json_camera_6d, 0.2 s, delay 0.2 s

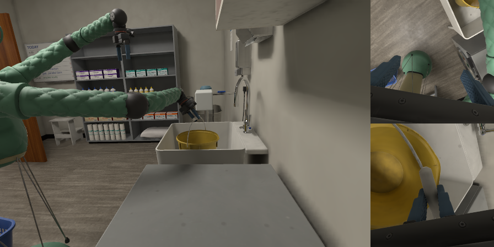R 75 -32 1289, 61 79 -9, 64 -56 -53, 19. L -350 -375 1140, 5 96 26, 63 17 -76, 110. Camera 1277, -6 -96 -26
{"right": {"position": [0.075, -0.032, 1.289], "rotation": [0.470, -0.265, 0.842, 0.636, -0.560, -0.531], "gripper": 0.019}, "left": {"position": [-0.350, -0.375, 1.140], "rotation": [0.777, -0.206, 0.595, 0.627, 0.172, -0.760], "gripper": 0.110}}

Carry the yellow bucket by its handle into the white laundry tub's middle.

{"right": {"position": [0.075, -0.015, 1.294], "rotation": [0.469, -0.261, 0.844, 0.638, -0.561, -0.528], "gripper": 0.000}, "left": {"position": [-0.350, -0.375, 1.140], "rotation": [0.777, -0.205, 0.595, 0.627, 0.172, -0.760], "gripper": 0.110}}
